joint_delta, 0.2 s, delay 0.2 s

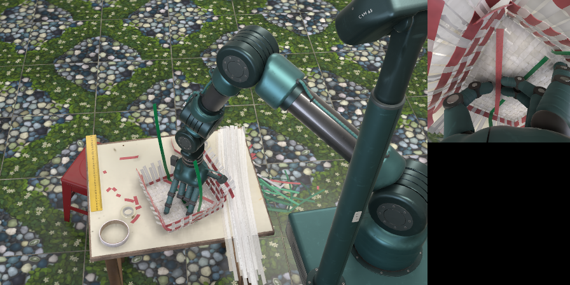R joints -46 59 103 -2 18 -97, 400 408 4, -2 2 -100, -80 59 3, 13, tips 0 -19 127, 35 97 134, 12 11 129, -12 11 129, -35 97 134. Camera -636 563 1339, 67 -14 -73, -18 -98 2

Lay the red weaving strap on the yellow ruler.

R500500500501500500501t500502502i500508493m500503502r500503502l500504497
